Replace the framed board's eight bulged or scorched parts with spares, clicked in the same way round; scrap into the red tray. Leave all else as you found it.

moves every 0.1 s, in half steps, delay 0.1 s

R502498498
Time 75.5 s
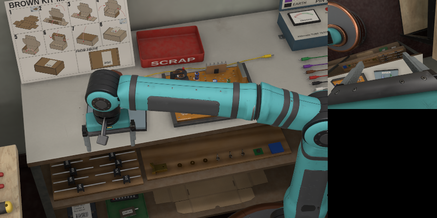C551 R464812470500600500401500485110

E504509
E516533
E532566
E549600
E562626
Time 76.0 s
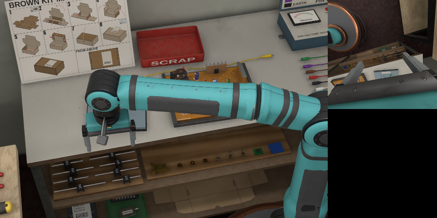C551 R464812470500600500401500485110

E568640
E567638
E559622
E545592
E527556
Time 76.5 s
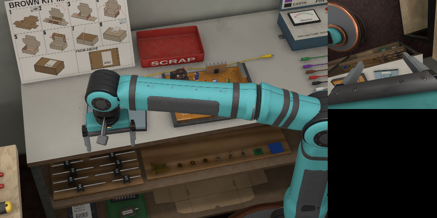C551 R464812469500600500401500485110

hold
hold
hold
hold
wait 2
R510502516
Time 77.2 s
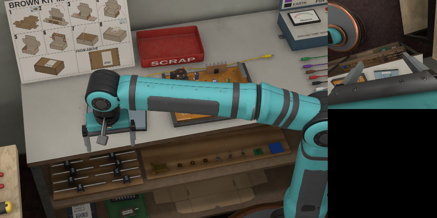C551 R464812469500600500401500485110

R521506536
R538514571
R550520595
R557526614
R560528623
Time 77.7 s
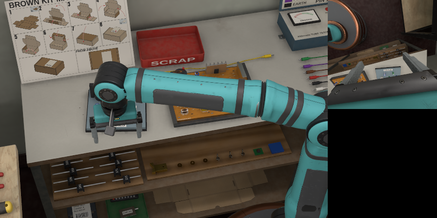C551 R470815481500600499401500485110

R562528625
R563530627502498500460
R563530627502498500460
R563530627502498500465
R563528626
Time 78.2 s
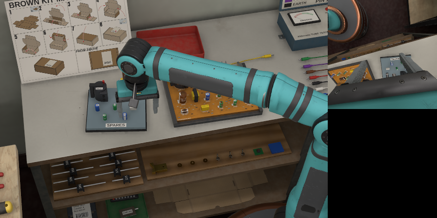C551 R483822509500600499401499484082

R562528626
R564528628
R564530628
R562530628
R562530626
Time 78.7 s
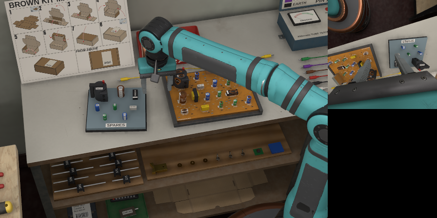C551 R498829539499600499401499484069

R562528626
R561528624
R555526610
R547522593
R535514569
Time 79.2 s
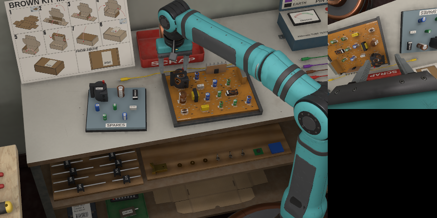C551 R511836567499600499401499484069

R525508547
R514504525
hold
hold
hold
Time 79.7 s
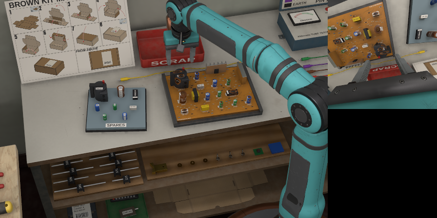C551 R516839578500600500401500484069

hold
hold
R503496496
R503494496
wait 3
R502516498500498500500
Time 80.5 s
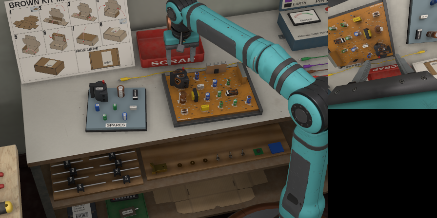C551 R516839577500600500401500484069

R500538500
R498564502500498500500
R496576501500498500500
R498574500
R500562498
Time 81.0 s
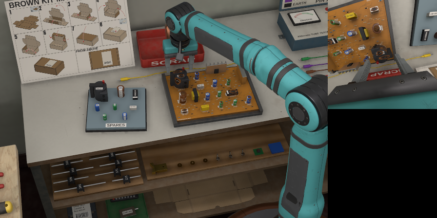C551 R515851578500600500402500482069

R502544498
R502528498
R502514498
hold
hold
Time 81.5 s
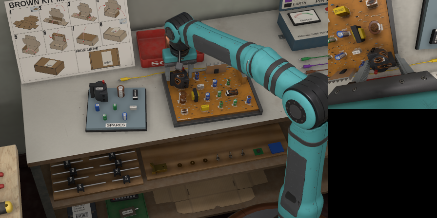C551 R515860578500600499402500482069

hold
R502496498502500500460
R502496498502500500460
R502496498500500500460
R502496498500500500490
R502494498500500500490
R502490498500500500490
R502484498
R502480498
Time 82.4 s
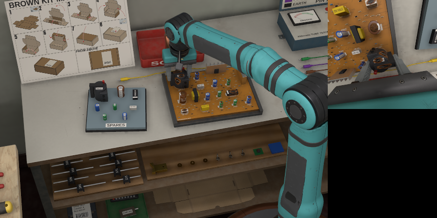C551 R515860578500600500402500482058

R502474498
R502474500
R495474515500496500500
R484472542500490500500
R469470578500484500500
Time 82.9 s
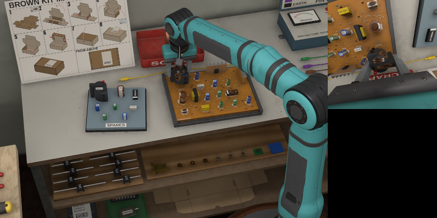C551 R515855579500600500402500481058

R455468607500478500500
R447466625500474500500
R444464632502472501500
R447466624502474501500
R454470609502478501500
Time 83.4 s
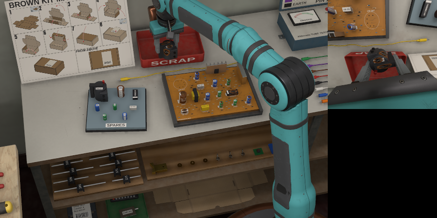C551 R503848606500600500407500462058

R465476587500482500500
R476480561500486500500
R486486536
R494490515
hold
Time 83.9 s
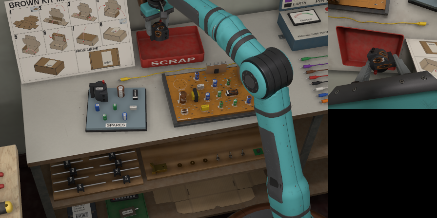C551 R496844622500600500412500452058

R501496498
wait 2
R499512497
R496530498
R494554499
R493566501
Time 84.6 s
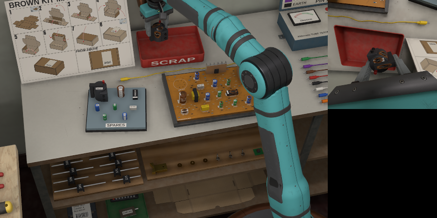C551 R496846622500600500412500452058

R496566500
R498554499
R501536498
R504522497
R504510497
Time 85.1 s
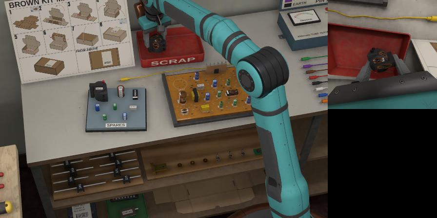C551 R494861623500600500412500452058

hold
R501496498
hold
hold
R503496499502500501510
hold
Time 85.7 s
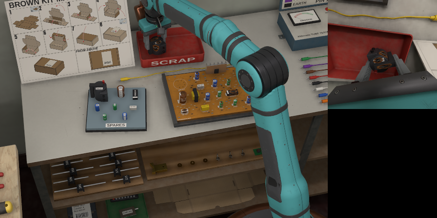C551 R494863622500600500412500452060

hold
hold
R501494498
R501478498
R503456495
R511424481499500502500
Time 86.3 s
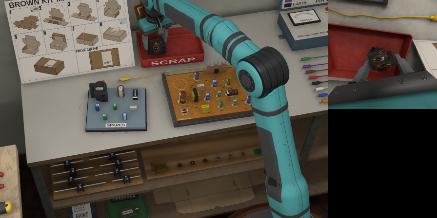C551 R494862622500600501412500452068

R519404460499502502500
R530410425500506500500
R535434394500510500500
R528464370500516500500
R511484364500518500500
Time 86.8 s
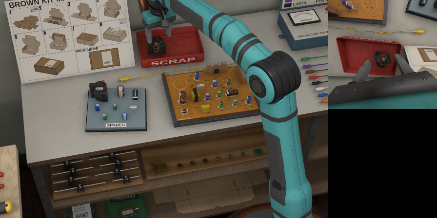C551 R498844611500600500411500455068

R473500370500522500500
R439506384498522499500
R406510407498524499500
R385510430498524499500
R371510450499522502500
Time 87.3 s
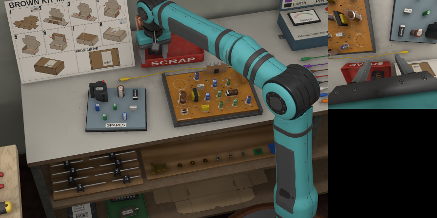C551 R491844583500600501404500470068

R366510458499522502500
R365510461500520502500
R369510459500520500500
R387508456500518500500
R409504454500518502500
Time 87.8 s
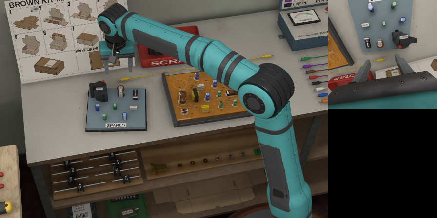C551 R460847572500600501401500488068

R440502460500514502500
R462500469500510502500
R483498481
hold
hold
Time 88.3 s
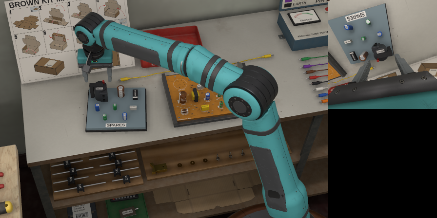C551 R445848564500600501400500498068

R502498500
hold
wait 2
R502516498
R502534498
R502550498
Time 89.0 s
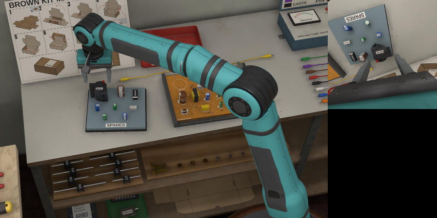C551 R445849564500600501400500498068

R502550498
R504542498
R502528498
R502514498
hold
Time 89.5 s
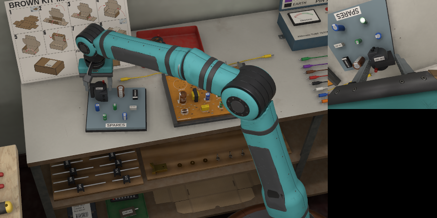C551 R445860564500600500400500498068

hold
hold
R502496498500500500460
R502496498500500500460
R502496498500500500460
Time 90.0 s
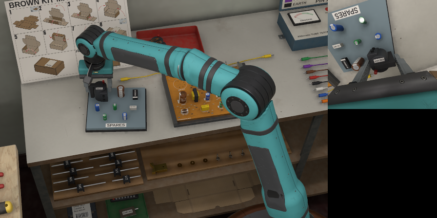C551 R445861564500600500400500498058

R502496498500500500490
R502494498500500500490
R504478498500500500490
R508456500
R530426505
R558412509500496500500
R596424516500494500500
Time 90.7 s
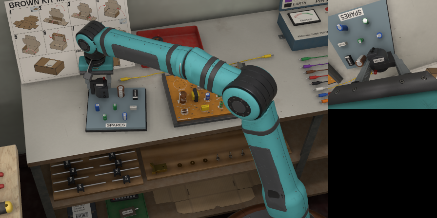C551 R447855564500600500400500498058

R621452522500492500500
R639482526500492500500
R641500526500490500500
R643510526500490500500
R640514526500490500500
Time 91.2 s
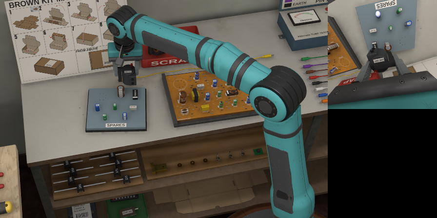C551 R473845570499600500400499492058

R640514526500490498500
R638514526500490498500
R624514523500492498500
R605514518500492500500
R573514512
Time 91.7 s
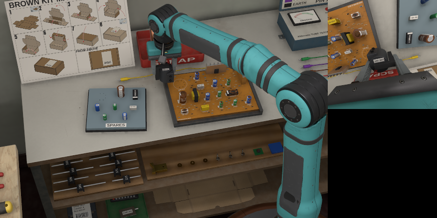C551 R505849576500600500401499484058

R547514508
R524508504
hold
hold
hold
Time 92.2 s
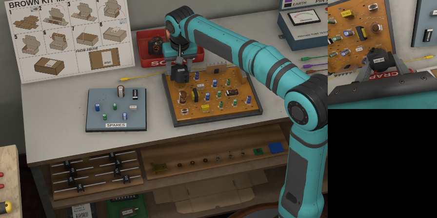C551 R515853578500600500402500482058

R502506498
R502518498
R502526498
R502526498
R502518498
R502512498
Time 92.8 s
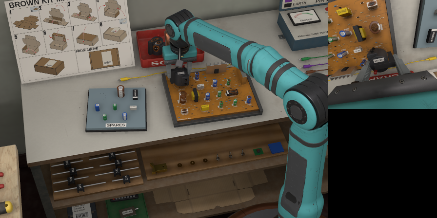C551 R515857578500600500402500482058

hold
hold
hold
hold
R502510498
R502520498
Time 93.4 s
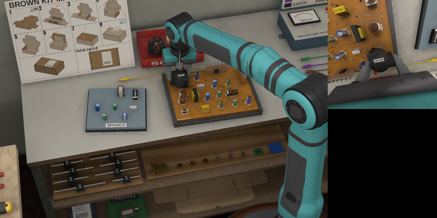C551 R515859578500600500402500482058

R502526498
R502530498
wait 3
R502510498
R502496498
R502492498
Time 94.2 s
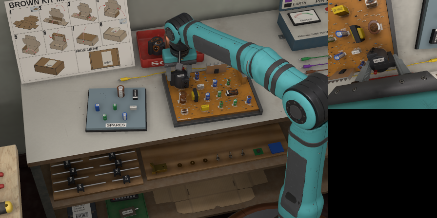C551 R515860578500600500402500482058

hold
hold
R502494498500500500510
hold
hold
hold
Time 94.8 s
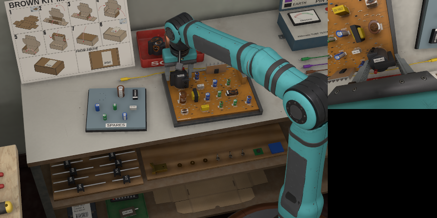C551 R515859578500600501402500482068

R502494498
R502476498
R506452499
R523422506
R544410514
R569440525
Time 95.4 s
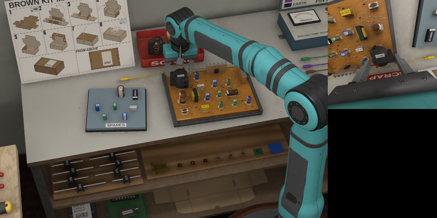C551 R516852578500600500402500482068

R582484530500500500460
R571516525500500500460
R551518520500500500464
R527508507
hold
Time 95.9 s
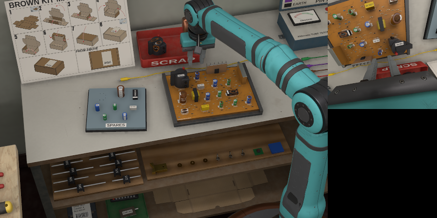C551 R531847584499600500402499482026

R502498498
hold
hold
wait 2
R502516498
R502534498
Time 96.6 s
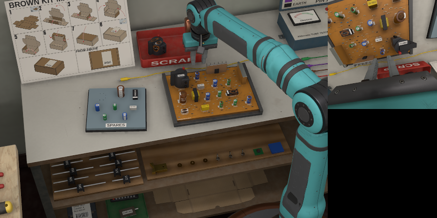C551 R532848585500600500402500482026

R502558498
R502568498
R502566498
R502554498
R500538498
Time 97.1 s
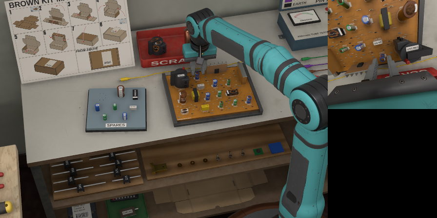C551 R532862585500600500402500482026

R500526498
R500512498
hold
hold
hold
R502498500500500500474
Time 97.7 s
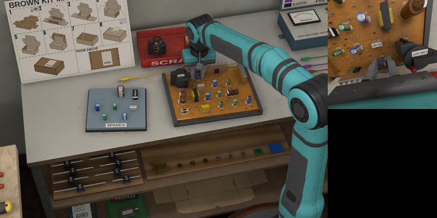C551 R532866585500600500402500482026

hold
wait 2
R502494498
R502488498
R502476500
R499460504
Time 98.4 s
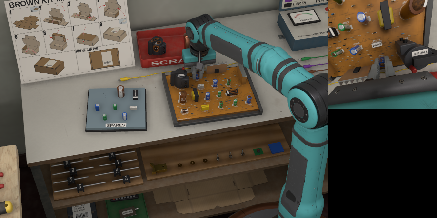C551 R532866585500600500402500482014

R491456525500502500500
R478460561
R469468594
R462474613500502500500
R462480609500504500500
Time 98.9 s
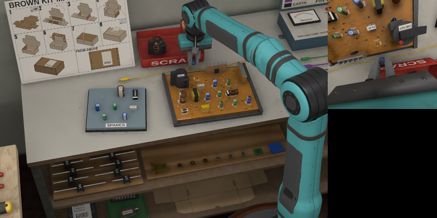C551 R528857597500600500402500483014

R467486596
R476496571
R485506546
R492510523
R499508508
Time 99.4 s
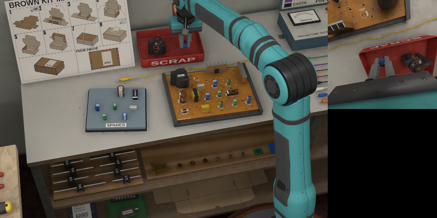C551 R521857615500600500401500484014

hold
hold
hold
R500514500
R498532502
R498548502
